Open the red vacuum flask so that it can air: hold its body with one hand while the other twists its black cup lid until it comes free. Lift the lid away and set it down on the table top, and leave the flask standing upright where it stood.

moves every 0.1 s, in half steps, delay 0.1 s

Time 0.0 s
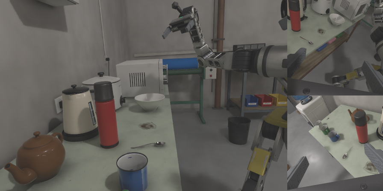C514 R535488471453549426422516560110e591523534 L580494350465547581589490544110e656512308

hold
R491508495499498502500 L496502502496504502500
R477518484497494505500 L494508506490508506500
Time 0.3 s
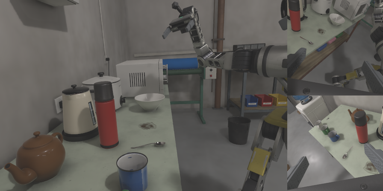C514 R534489471454548426421516560110e591523534 L580494351466548581590491543110e655512308

R459536474495490509500 L489514512480516511500
R445552464492486509500 L484520516473524515500
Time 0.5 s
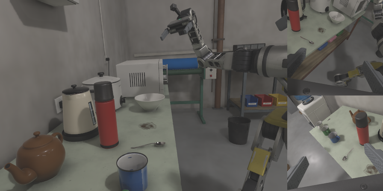C514 R530492468455546423419514556110e591525534 L578495352468552579592497539110e653511309

R436566459491484511500 L477524519467532518500
R433576457490486513500 L474528522462538522500
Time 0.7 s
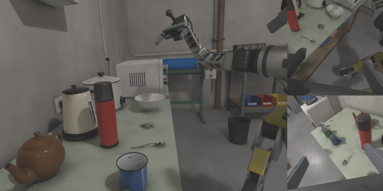C514 R523499463458541419415513551110e590527534 L576498354474560576596508527110e648509312

R433582457490488513500 L474528525459542523500
R434586458491492511500 L475530523460544521500
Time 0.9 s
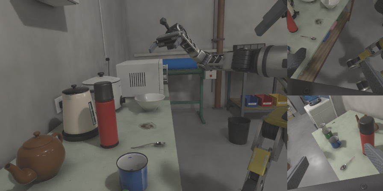C514 R515508459460536416412511546110e589529534 L573501356480569570598519509110e642506315

R433588460491498511500 L474530522460546521500
R434590462492502509500e477512492 L475528520461548519500
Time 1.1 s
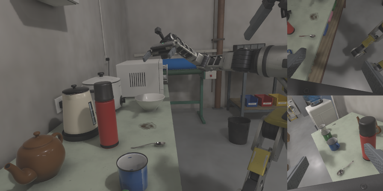C514 R508518454460532414411508544110e588530533 L570504359486577562596527489110e637504320

R436592463493508508500e475512491 L475526520460548518500e463462545
R437594464495512509500e474508490 L473526519461548517500e472454544
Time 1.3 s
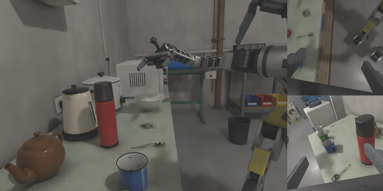C514 R501528450457528414412507546110e585532532 L568507361491585552590530467110e633500325

R438594467496518507500e470500488 L472524516462548515500e475454548
R436596466497524505500e462496485 L473522515460548514500e473462551
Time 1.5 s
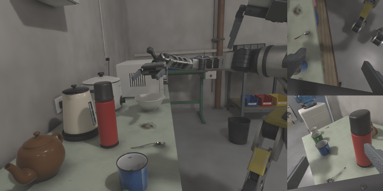C514 R494538446452526416414505551110e581532531 L565510363494591540580528447110e630495330

R435596465499530506500 L474520513462550510500e475464555
R436594466499534506500 L475518511461548508500e474468557
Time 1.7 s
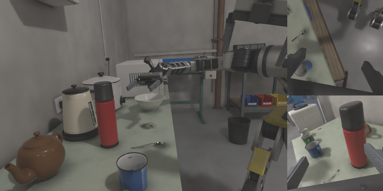C514 R487549442442524422420504560110e576531529 L562512364497596527567522429110e627491336

R441586471501536505500 L477514508465542505500e478474554
R446574474502534504500 L482512508471536502500e484478548
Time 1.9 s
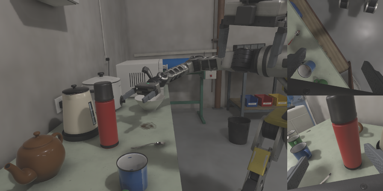C514 R481558439432523430429502570110e569527525 L559514365499599514554512417110e624488342

R457564475502530501500 L486508504477528500500
R466548483501524503500 L489506503482520499500
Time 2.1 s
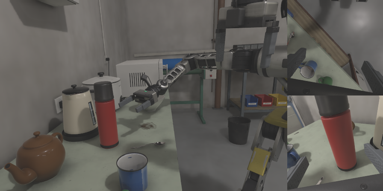C514 R476565436425522438437501578110e562525520 L558515366500600505544505410110e623487347

R480532491503516502500 L494504503489512499500
R491514495502508501500
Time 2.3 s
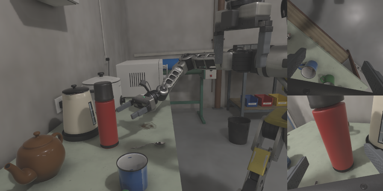C514 R473569435421522444442500582110e558525516 L557516366500600501540500408110e622486349

hold
hold
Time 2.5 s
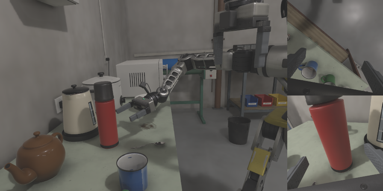C514 R473569435420522444443500582110e557525516 L557516366500600500539500408110e622486349

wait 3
R500498500
hold
